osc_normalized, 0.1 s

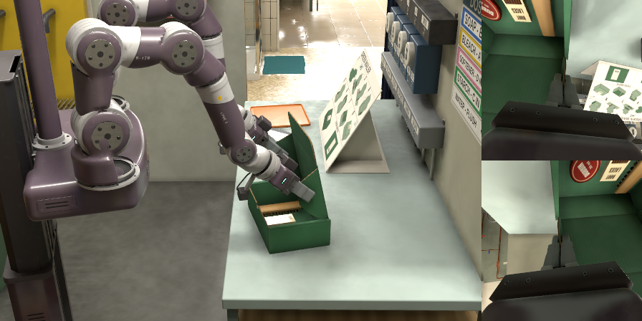R 510 -109 155, 73 9 -68, -16 99 -3, 6. L 511 118 154, 72 -10 -69, 17 98 3, 6. Base. Camera 103 -1389 909, 17 88 -44, 98 -21 -3

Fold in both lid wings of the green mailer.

[-0.011, 0.018, -0.009, 0.024, -0.038, -0.105, 1.00, -0.013, -0.015, -0.012, -0.031, -0.034, 0.106, 1.00, 0.000, 0.000, 0.000]
